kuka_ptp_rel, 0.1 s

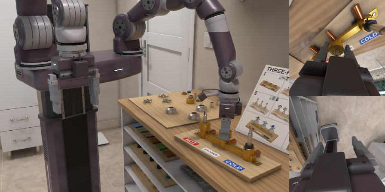R joints 3 5 26 117 0 31 -3, 359 -207 260, 0 0 -100, 0 -100 0, 94. L joints 13 55 15 88 -1 23 20, 474 288 73, -1 0 -100, 54 -84 -1, 53. Torso joints 850. Base. Camera 1013 -526 491, -74 61 -29, 64 77 -1

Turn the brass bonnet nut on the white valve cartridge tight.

L: PTP_REL {A1 -0.18, A2 -0.17, A3 0.31, A4 0.01, A5 -0.90, A6 -0.34, A7 12.77}
